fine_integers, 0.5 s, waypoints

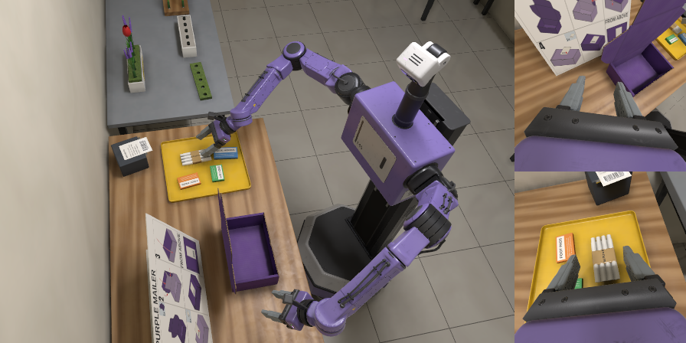R 596 -424 867, 75 -13 -65, -17 -99 0, 80. L 659 305 1018, 43 -60 -67, -81 -59 0, 54. Base. Camera 920 613 2274, -28 -49 -83, -90 43 5
59571,-42399,86677,27751,-2379,12813,8000,65910,30534,101847,22919,-11718,10182,5400,0,0,0

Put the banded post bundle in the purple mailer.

62734,-43192,80046,27850,-2163,12826,8000,65915,30538,101843,22918,-11717,10184,5400,-13,1,-1
